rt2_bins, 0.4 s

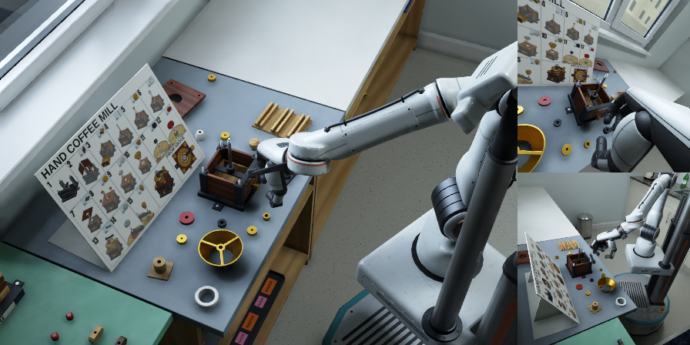R 408 276 99, 5 10 -99, 91 -40 1, 17, tips 24 40 154, 24 94 156, 9 62 105, -14 57 94, -30 55 84. Base. Camera -440 980 1389, 52 -42 -74, -63 -78 -1

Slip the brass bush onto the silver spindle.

0 111 127 102 164 112 100 224 128 128 128 128 128 128 128 128 128 128 128 128 128 128 128 128 128 128
